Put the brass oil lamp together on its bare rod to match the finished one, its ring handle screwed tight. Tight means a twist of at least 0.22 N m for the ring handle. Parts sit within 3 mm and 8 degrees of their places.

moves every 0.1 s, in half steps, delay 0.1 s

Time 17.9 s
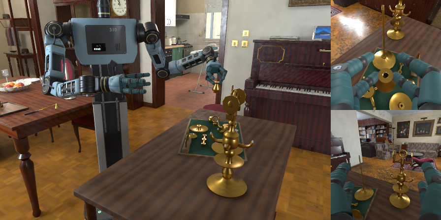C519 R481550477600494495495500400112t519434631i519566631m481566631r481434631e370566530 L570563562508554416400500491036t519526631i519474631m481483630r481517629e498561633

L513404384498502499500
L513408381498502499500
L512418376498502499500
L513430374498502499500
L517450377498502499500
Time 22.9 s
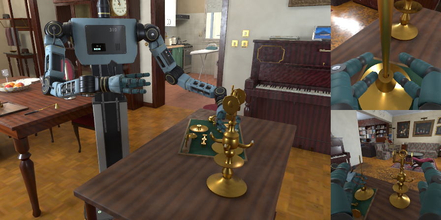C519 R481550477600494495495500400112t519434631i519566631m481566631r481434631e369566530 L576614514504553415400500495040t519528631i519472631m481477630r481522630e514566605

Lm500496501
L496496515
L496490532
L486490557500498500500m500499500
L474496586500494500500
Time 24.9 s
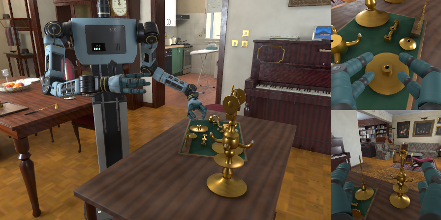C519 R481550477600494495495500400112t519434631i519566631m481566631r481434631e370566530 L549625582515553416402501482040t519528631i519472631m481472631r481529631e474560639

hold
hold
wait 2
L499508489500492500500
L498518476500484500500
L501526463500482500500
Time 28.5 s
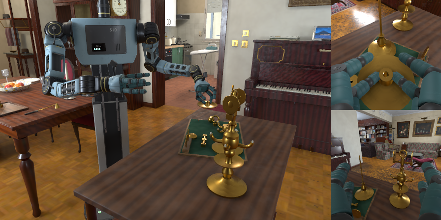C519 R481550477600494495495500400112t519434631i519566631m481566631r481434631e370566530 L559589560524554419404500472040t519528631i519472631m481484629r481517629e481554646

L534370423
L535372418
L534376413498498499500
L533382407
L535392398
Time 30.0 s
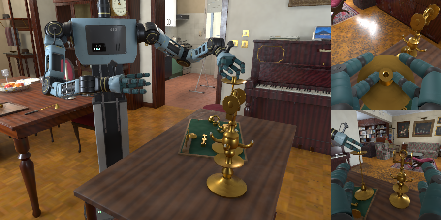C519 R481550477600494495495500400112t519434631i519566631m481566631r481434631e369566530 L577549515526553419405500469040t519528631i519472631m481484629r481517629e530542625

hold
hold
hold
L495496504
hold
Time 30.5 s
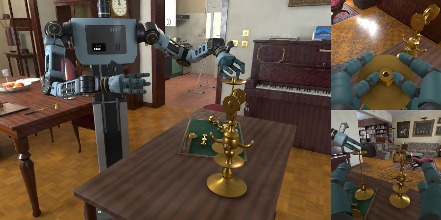C519 R481550477600494495495500400112t519434631i519566631m481566631r481434631e369566530 L577549515526553419405500469040t519528631i519472631m481484629r481517629e530542625

hold
hold
L496502502498500499500
L496508502497500498500
L496514502
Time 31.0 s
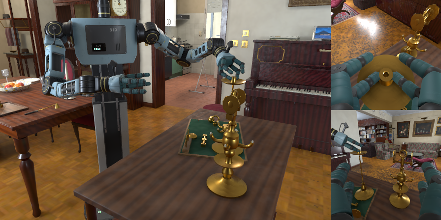C519 R481550477600494495495500400112t519434631i519566631m481566631r481434631e369566530 L577549515526553419405500469040t519528631i519472631m481484629r481517629e530543625

L496518502
L496526502
L496534502
L496556502
L496578502e484516505
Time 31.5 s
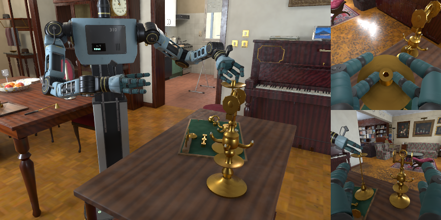C519 R481550477600494495495500400112t519434631i519566631m481566631r481434631e369566530 L577554515526552419405500469040t519528631i519472631m481484629r481517629e528544626

L496604502e479520504
L496622502e479524501
L496632502e478526496
L496638502e480528490
L496638502500500500500e484528485
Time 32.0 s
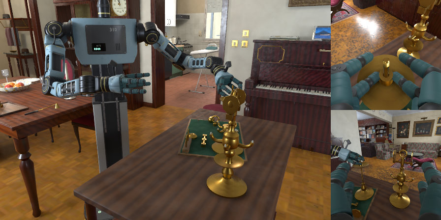C519 R481550477600494495495500400112t519434631i519566631m481566631r481434631e369566530 L577573515526552418405500469040t519528631i519472631m481484629r481517629e524549626

L496636502e489526479
L495624504
L496606502
L495582504
L498556503
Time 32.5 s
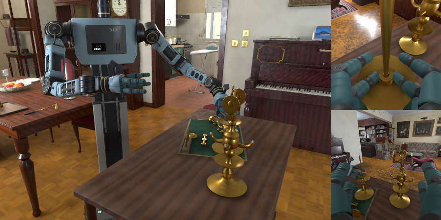C519 R481550477600494495495500400112t519434631i519566631m481566631r481434631e369566530 L577599515526551418405500470040t519528631i519472631m481484629r481517629e522554623

L498530503
L498512503
hold
hold
hold
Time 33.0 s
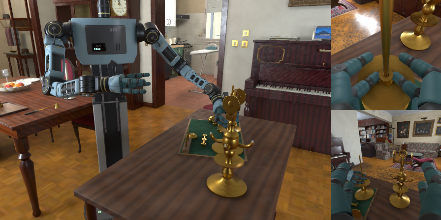C519 R481550477600494495495500400112t519434631i519566631m481566631r481434631e369566530 L577607515526551418405500469040t519528631i519472631m481484629r481517629e521555621

Lm500509497r500491497
Lm500503499r500497499
Lt500501500i500499500m500499500r500501500
Lt500504500i500496500m500497500r500503500
Lt500506500i500494500m500495500r500505500
Lm500485501r500515501
hold
Lm500489501
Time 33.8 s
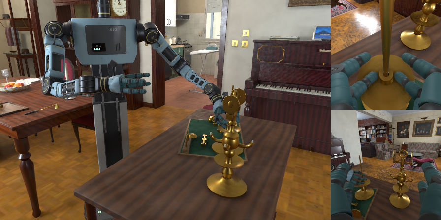C519 R481550477600494495495500400112t519434631i519566631m481566631r481434631e369566530 L577607515526552419405500469050t519533631i519467631m481475630r481526630e521555621

Lm500494501
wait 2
L496498502
L495498506
L490492523
L483488545
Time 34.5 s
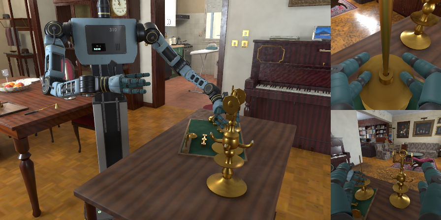C519 R481550477600494495495500400112t519434631i519566631m481566631r481434631e369566530 L577607515526552419405500469051t519534631i519466631m481466631r481534631e521555621

L479484580
L477484609500502500500
L481490629500504500500
L486498640500506500500
L491504647500508500500
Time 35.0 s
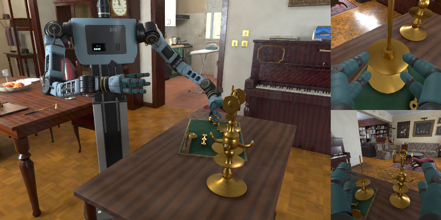C519 R481550477600494495495500400112t519434631i519566631m481566631r481434631e369566530 L573605533525552419405500470051t519534631i519466631m481466631r481534631e516551633

L494510649500508500500
L496514650500508500500
L496518650498508499500
L496522650498508499500
L497526649498508499500
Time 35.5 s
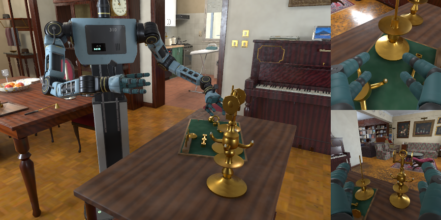C519 R481550477600494495495500400112t519434631i519566631m481566631r481434631e370566530 L573607561521553418403500475052t519534631i519466631m481466631r481534631e501551643

L495532648500506500500
L494538646e480496510
L492542645500504500500
L492546645500504500500
L492550642500504500500
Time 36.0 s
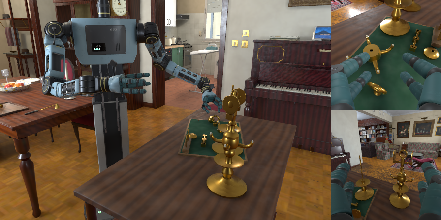C519 R481550477600494495495500400112t519434631i519566631m481566631r481434631e370566530 L572614589518552417402500479052t519534631i519466631m481466631r481534631e494552646

L494554636500504500500
L494556616500504500500
L493554591502504501500
L495540556
L497522530
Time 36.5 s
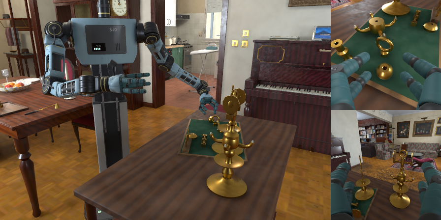C519 R481550477600494495495500400112t519434631i519566631m481566631r481434631e370566530 L572625612516552416402500482052t519534631i519466631m481466631r481534631e501553642

hold
hold
hold
L497500500
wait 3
L498500499
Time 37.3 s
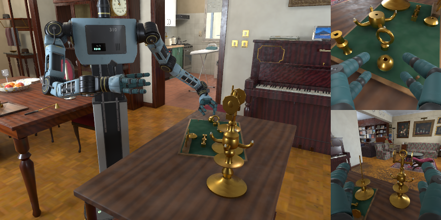C519 R481550477600494495495500400112t519434631i519566631m481566631r481434631e370566530 L571627615515553417402500482052t519534631i519466631m481466631r481534631e504553640

hold
hold
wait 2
L500506487498492499500
L502514474498484499500
L506522462500484500500
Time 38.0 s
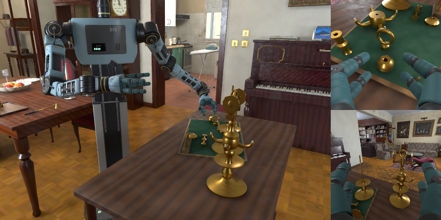C519 R481550477600494495495500400112t519434631i519566631m481566631r481434631e370566530 L572628614517553417402500480052t519534631i519466631m481466631r481534631e504554640

L507526458500486500500
L508524460
L507520468
L503512480
hold
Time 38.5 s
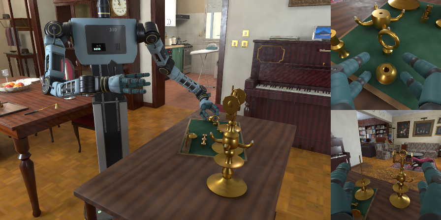C519 R481550477600494495495500400112t519434631i519566631m481566631r481434631e370566530 L573632606523553418404500473052t519534631i519466631m481466631r481534631e501557637

hold
hold
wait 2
Lm500508501r500492501
Lm500505502r500495502
Lm500505502r500495502
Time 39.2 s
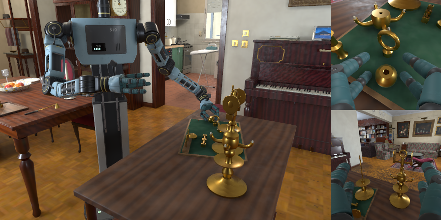C519 R481550477600494495495500400112t519434631i519566631m481566631r481434631e370566530 L574633605523553418404500473052t519534631i519466631m481469631r481531631e502558636

Lm500507501r500494501
Lm500508500r500492500
Lm500509500r500492500
Lm500509500r500492500
Lr500492500
Lm500510499r500492500
Lr500491499
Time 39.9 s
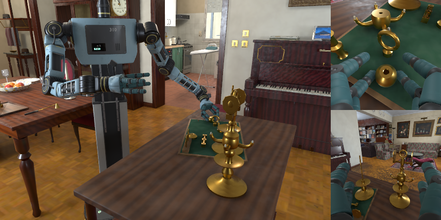C519 R481550477600494495495500400112t519434631i519566631m481566631r481434631e370566530 L574633606523553418404500473052t519534631i519466631m481476634r481525634e502558636

hold
hold
L498470499
L500440493e467476543
L501408473500498500500
L499388446500496500500
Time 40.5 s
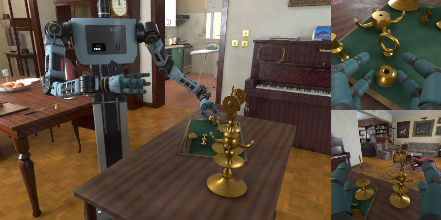C519 R481550477600494495495500400112t519434631i519566631m481566631r481434631e370566530 L574630605523553418404500473052t519534631i519466631m481476634r481526634e499556639

L498380420498492499500
L497378405498492499500
L498380398496492499500e463486519
L500382394496492499500e471498505
L500384394496490499500e479512494
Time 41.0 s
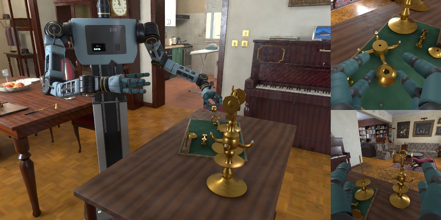C519 R481550477600494495495500400112t519434631i519566631m481566631r481434631e370566530 L574608591526554420405500469052t519534631i519466631m481476634r481526634e491549649

L502384393498490499500e491516488
L502386393498490499500e505516486
L503386391498490499500
L503390391498490499500
L501392390498490499500
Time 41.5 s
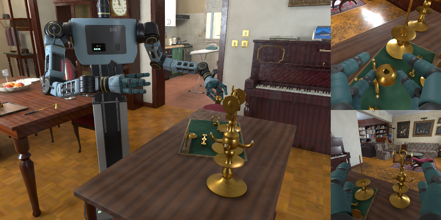C519 R481550477600494495495500400112t519434631i519566631m481566631r481434631e370566530 L575587570531554422407500463052t519534631i519466631m481477634r481526634e489551647

L501394387498490499500
L499394386496490499500
L500396384496490499500
L500398382498490499500
L501402380498488499500
